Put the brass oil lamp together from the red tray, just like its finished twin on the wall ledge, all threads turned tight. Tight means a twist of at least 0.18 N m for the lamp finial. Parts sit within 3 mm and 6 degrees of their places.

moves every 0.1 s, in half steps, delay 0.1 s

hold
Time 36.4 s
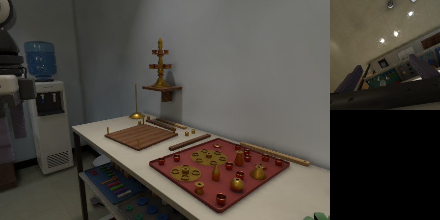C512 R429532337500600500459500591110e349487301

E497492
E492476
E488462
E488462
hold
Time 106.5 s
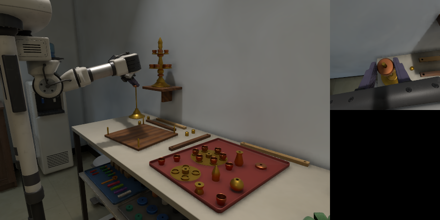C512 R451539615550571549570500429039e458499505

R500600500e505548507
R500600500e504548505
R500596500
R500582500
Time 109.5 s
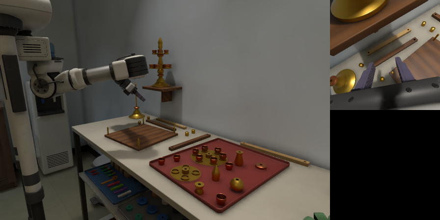C512 R471549552568571519526500403049e469498461

R568488373500536500503
R568490373500536500500
R568492373499536502500e477494398
R567496375497534501500e472494402
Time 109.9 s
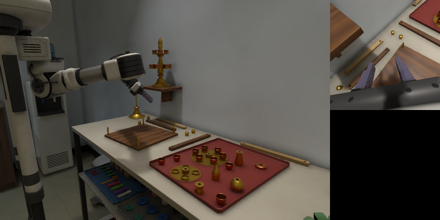C512 R485546526571571501501501400051e466497439

R565498374498534499500e466494408
R565500374500534500500
R565500374500536500500
R565500374500536500500
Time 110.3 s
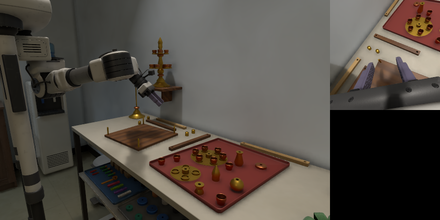C512 R498546499568571483476500403052e458498420

R564500376498534499500
R564500376498534499500e460498441
R564502376500534500500e463498452
R563504375500536500500e465500456
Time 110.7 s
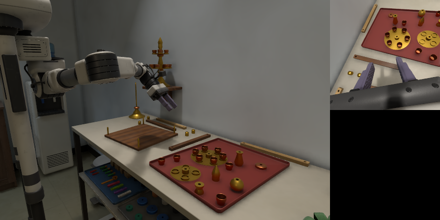C512 R512546473562571467453500412052e450498407

R562510376500534500500
R561516378498534499500
R561522378498534499500
R560528380500534500500
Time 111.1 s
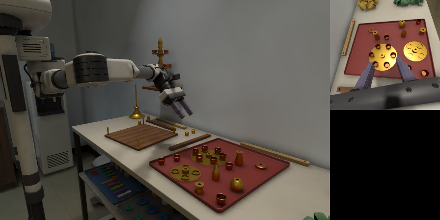C512 R525550447552571452432500427052e445501400

R559532382500534500500e494520490
R558540383500532500500e503520499
R558544386499532497503e509526505
R558548388499532497500e515534510
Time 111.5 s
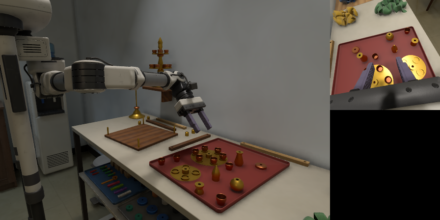C512 R537558421539571441416500445052e445506400

R557552390500532500500e522538519
R557552390500530500500e529538530
R554552395498528499500e534540537
R549548408498526499500e538538546
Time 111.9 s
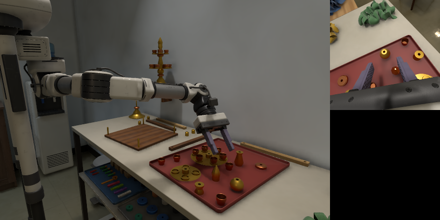C512 R548569398524571434406499466055e451514405

R538542432498520499500
R522546464501510498500
R511534488501504498500
hold
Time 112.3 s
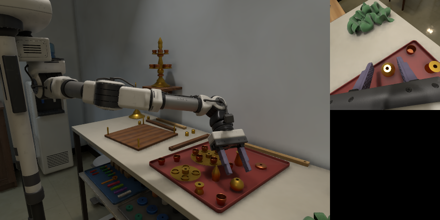C512 R553577388517571432403500475055e456520412

hold
hold
hold
R497526501
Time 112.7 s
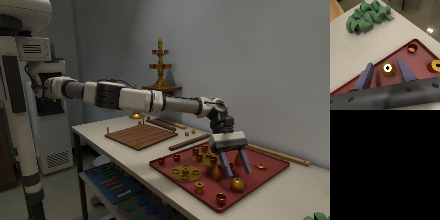C512 R553577388517571432403500475055e456520412

R495550502
R495554502
R499540502
R500522500
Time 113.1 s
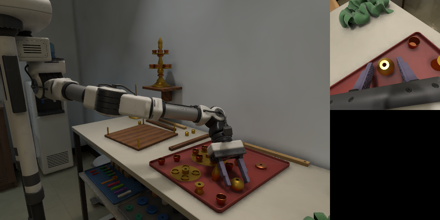C512 R553587388517571432403500475055e456526413

hold
hold
R500500500500500500474
hold
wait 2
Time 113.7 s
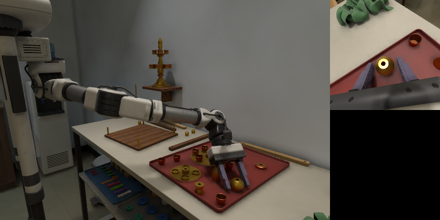C512 R553588388517571432403500475055e456526413

hold
hold
hold
hold
R500474500
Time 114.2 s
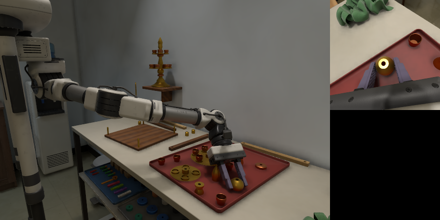C512 R553588388517571432403500475041e456526413

R498444503
R491410513500496500500e487446474
R479396530500490500500e476434461
R457406556500484500500e460438448
